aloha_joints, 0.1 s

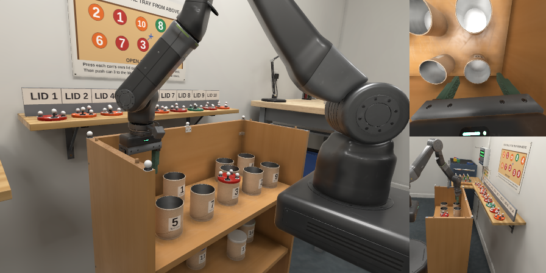R joints -34 52 86 -2 39 34, 536 233 123, 5 0 -100, -3 100 0, 86. Torso joints 386. Base. Camera -37 589 390, 66 -72 -22, -73 -68 4
[-0.590, 0.914, 1.500, -0.042, 0.683, 0.587, 0.79, 0.386, 0.000, 0.000, 0.000]

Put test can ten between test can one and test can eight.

[-0.591, 0.934, 1.501, -0.043, 0.664, 0.589, 0.79, 0.385, 0.000, 0.000, 0.000]
